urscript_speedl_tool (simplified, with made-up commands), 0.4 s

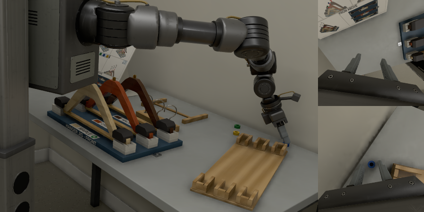R 492 509 1353, 50 87 -2, -5 0 -100, 40. L -350 317 1717, 0 100 0, 16 0 -99, 58. Base. Camera 1359, 3 30 95, 100 -9 0

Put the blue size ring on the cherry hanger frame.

right: speedl(in_tool([0.000, 0.001, 0.018, 0.00, 0.00, 0.00]), a=5)
right: rq_move(163)
left: speedl(in_tool([0.000, 0.000, 0.000, 0.00, 0.00, 0.00]), a=5)
left: rq_move(121)
set_base([0.000, 0.000, 0.000])
